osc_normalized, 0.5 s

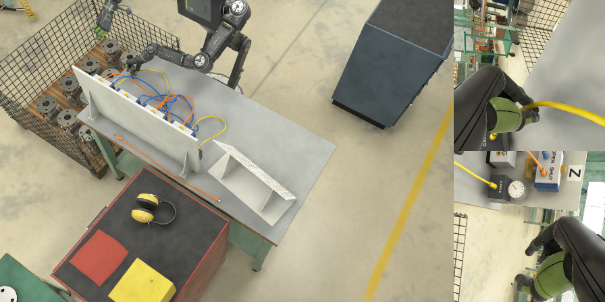R 476 -385 1054, 53 -53 -67, 71 70 0, 17, tips 15 24 124, 15 69 126, 7 44 74, -10 40 66, -21 39 59. L 464 -208 831, 57 7 -82, -13 99 -1, 0, tips 14 -43 125, 18 -52 126, 6 -45 63, -10 -43 56, -22 -42 51. Base. Camera 1389 955 2550, -42 -24 -88, -54 84 3

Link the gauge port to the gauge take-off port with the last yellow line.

[0.000, 0.000, 0.000, 0.000, 0.000, 0.000, 0.63, 0.000, 0.000, 0.000, 0.000, 0.000, 0.000, 0.000, 0.000, 0.000, 0.000, 0.000, 0.000, 0.000, 0.000, 0.000, -0.419, 0.212, 0.071, 0.004, 0.006, -0.293, 0.99, 0.000, 0.000, 0.000, 0.000, 0.000, 0.000, 0.000, 0.000, 0.000, 0.000, 0.000, 0.000, 0.000, 0.000, 0.000, 0.000, 0.000, 0.000]
